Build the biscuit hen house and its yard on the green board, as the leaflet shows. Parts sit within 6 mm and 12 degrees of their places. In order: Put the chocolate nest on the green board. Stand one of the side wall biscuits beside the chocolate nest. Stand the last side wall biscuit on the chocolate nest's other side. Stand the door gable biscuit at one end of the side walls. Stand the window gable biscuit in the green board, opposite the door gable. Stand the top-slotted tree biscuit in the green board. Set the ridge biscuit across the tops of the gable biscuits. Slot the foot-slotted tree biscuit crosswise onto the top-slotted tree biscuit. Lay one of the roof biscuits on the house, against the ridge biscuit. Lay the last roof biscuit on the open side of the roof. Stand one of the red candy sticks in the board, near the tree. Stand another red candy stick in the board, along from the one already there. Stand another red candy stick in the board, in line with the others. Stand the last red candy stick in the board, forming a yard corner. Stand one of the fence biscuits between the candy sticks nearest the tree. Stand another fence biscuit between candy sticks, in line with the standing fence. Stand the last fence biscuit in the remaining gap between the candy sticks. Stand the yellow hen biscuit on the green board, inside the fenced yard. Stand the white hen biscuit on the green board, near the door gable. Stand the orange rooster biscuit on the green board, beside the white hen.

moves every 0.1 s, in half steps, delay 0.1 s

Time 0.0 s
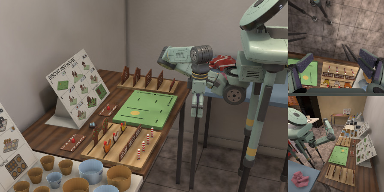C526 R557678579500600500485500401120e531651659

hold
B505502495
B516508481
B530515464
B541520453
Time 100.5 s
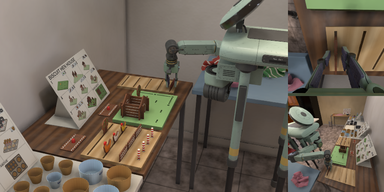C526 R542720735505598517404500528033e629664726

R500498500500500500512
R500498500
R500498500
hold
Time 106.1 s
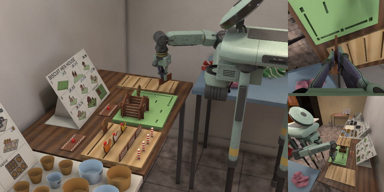C526 R528702715511598514423500563006e608651728

R455476436500538502500e430480498
R455476434500538500500e426490499
R455478436500536500500e428486494
R453476436500536500500
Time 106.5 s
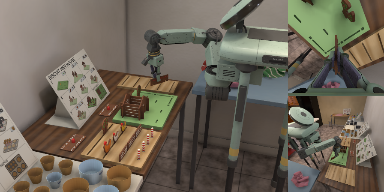C526 R517696700514598510446499584006e588647728

R455476436500538500500e436472480
R455476436500536502500e433492486
R455478438500536502500e431500488
R455476436498536502500e429504486
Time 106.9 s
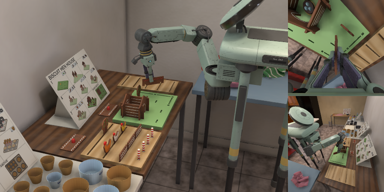C526 R506691686516598506471499596006e573643724

R455476436500536500500e434494478
R457478439500538500500e437494474
R460480443500538502500e444500477
R465486452500536502500e456498479
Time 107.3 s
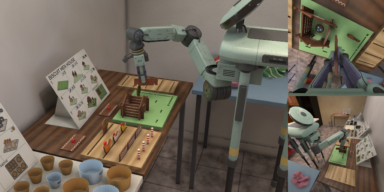C526 R497686672518598501498499600006e559643719

R472490461500536500500e466502484
R476492465500536500500e467510488
R469498458500526502500e462506481
R462506449500516502500
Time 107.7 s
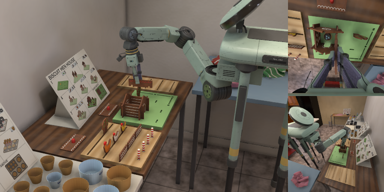C526 R491683663517598497525499597006e551643715

R473522459500508500500
R484532478
R495526493
R498508498
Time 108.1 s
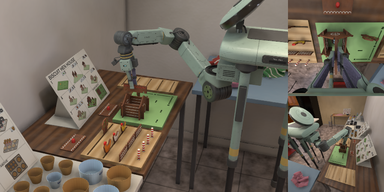C526 R485688656517598496530498595006e546644712

hold
hold
hold
R500502500
R500504500
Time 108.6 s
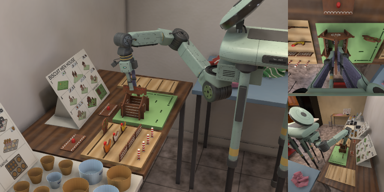C526 R485689656517599496530499596006e546644712

R500512500
R500520500
R500518500
R500510500
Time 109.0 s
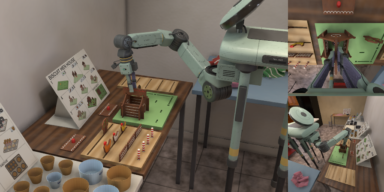C526 R485692656517599496530499596006e546645713

hold
hold
R500500500
hold
hold
R502502500
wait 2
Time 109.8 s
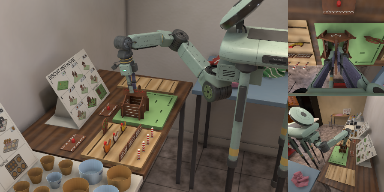C526 R486693656517599496530499596006e546646713

hold
R500502500
R500506500
R500508500
R500508500
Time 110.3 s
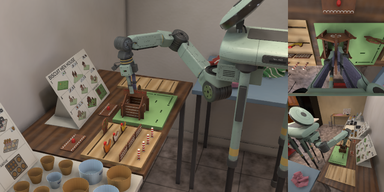C526 R485694656517599496530499596006e546646714

R500510500
R500510500
R500508500
R500506500
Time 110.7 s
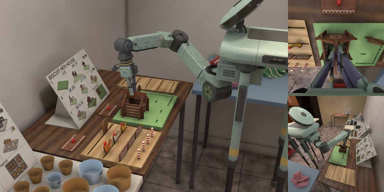C526 R485696656517599496530499596006e546647714

hold
hold
R500502500500500500504
hold
hold
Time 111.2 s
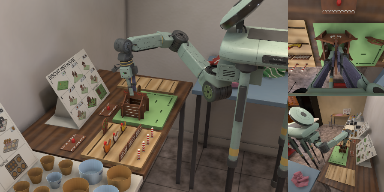C526 R485696656517599496530499596010e546647714

hold
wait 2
R500476500500500500503
R500448500500500500506
R501422494
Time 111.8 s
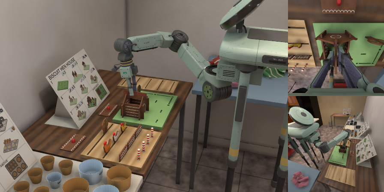C526 R485693656517599496530499595014e546645713

R497410488500498500503e489476477
R493422477500492502500e477484473
R490448469500482502503
R488472464502474502500
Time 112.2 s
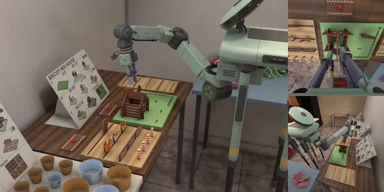C526 R484676652516599496525499597020e542641707

R490492465502468502523
R488506462500464504500
R485514456500464504500
R484518452500464504500
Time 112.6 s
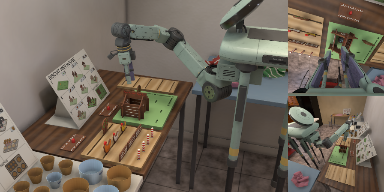C526 R482674644514599500501499600036e535642702

R482518452500464504500
R478520451500464504500
R478520451498464504500
R477518453497464506500
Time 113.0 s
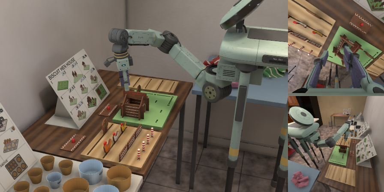C526 R477678634511599504474499597045e527645695

R475518457497466506500
R473518455498464504500
R471520454498464504500
R471520456498466504500
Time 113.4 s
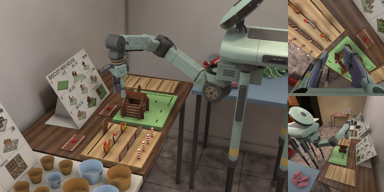C526 R473682625507600504452500588045e522647690

R471518458498464504500
R469518458498464504500
R468520460496466504500
R466520460496464504500
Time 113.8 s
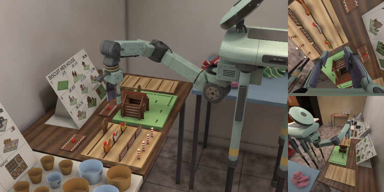C526 R465686615504600504428500570045e515652680

R466518462496464504500
R468518464496466504500
R469518468496466504500
R471522470496468504500
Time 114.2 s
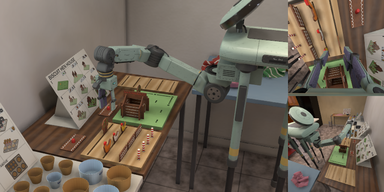C526 R458690607501600502412500548045e510656673

R475528475498472502500
R482540480498484502500
R487546486
R493532493
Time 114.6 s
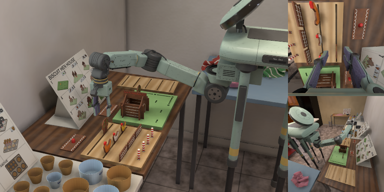C526 R453698602500600500406500533045e508661670

R498510498500500500500
hold
hold
R500514500500500500497
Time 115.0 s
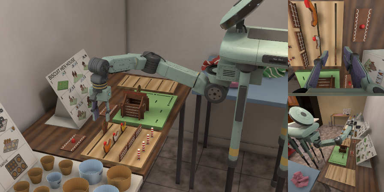C526 R453700601500600500406500533045e507661670

R500526500
R500534500500500500494
R502534500500500500494
R502532500
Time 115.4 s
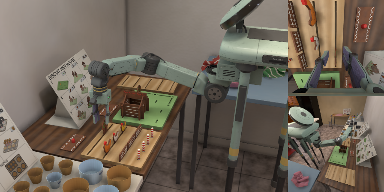C526 R453706601500600500406500533037e507664671

R500526500500500500497
R500520498
R500514500
R500508500
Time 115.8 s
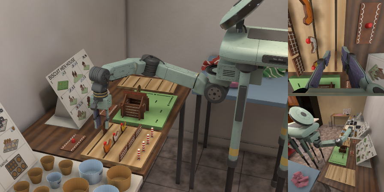C526 R453711601500600500406500533033e507666672

hold
hold
hold
R500500500500500500475
hold
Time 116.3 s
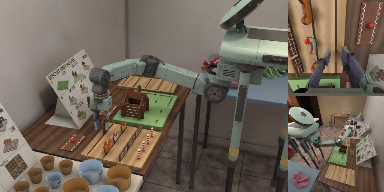C526 R453712601500600500406500533033e506667672

hold
hold
hold
hold
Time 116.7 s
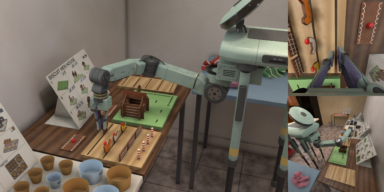C526 R453712601500600500406500533007e506667672

hold
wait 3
R500478502
R499456506
R497444526500504500500
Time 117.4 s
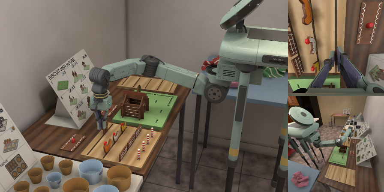C526 R453709601500600500406500533006e507664672

R494446550500512500500
R493460562500524500500
R492474566500532500500
R491480575500536500500
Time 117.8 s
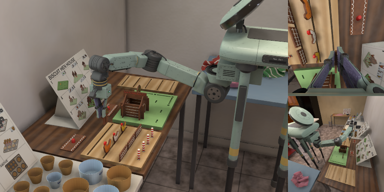C526 R452699612500600500410500545006e511660678

R492480586500538500500
R497478592500538500500
R501480591500538500500e530496554
R506480587500538498500
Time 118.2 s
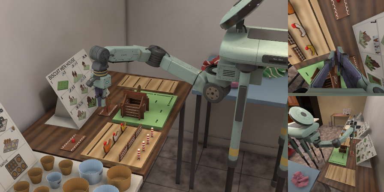C526 R451695630500600499426500568006e517658690

R510480588500536498500
R516480586502536500500
R522480583502538500500
R527480582500538500500
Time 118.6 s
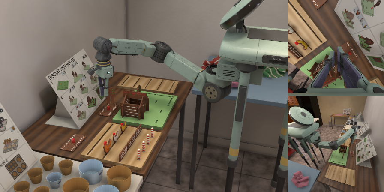C526 R454691649500600500448500585006e525655701

R531480580500536500500
R537480579500538498500
R540480575500538498500
R546478574500536498500
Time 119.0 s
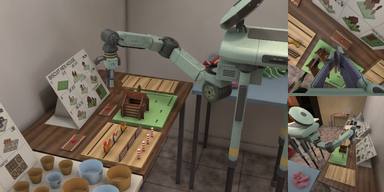C526 R461686666500600499474500597006e537653711

R552478573500536500500
R556480571500538500500
R558482569500538498500
R557484561500538498500
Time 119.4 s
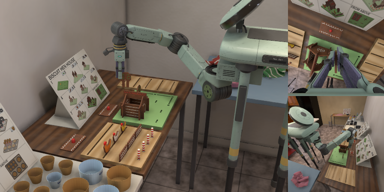C526 R472682682499600500502500600006e552650719

R554488553500536498500
R549500548500530498500
R543512543500522498500
R529528530500512500500e534522522
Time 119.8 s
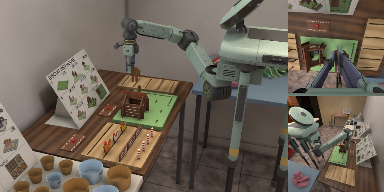C526 R484680693499600500526500596006e565649725

R516538516
R505526505
R502510502
hold
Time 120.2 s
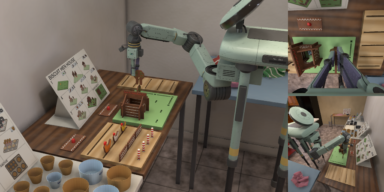C526 R487686696499600500530501596006e567653727

hold
R498502500
R498506500500500498500
R500520500
R500536500
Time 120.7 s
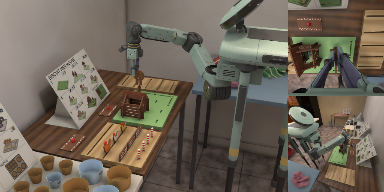C526 R487687696500600500530500596006e567654727

R500544502
R500542500
R500528500
R500514500
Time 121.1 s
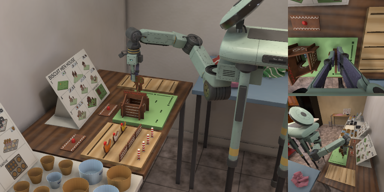C526 R487696696500600500529500596006e568658729

hold
hold
R500500500
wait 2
R498500500
hold
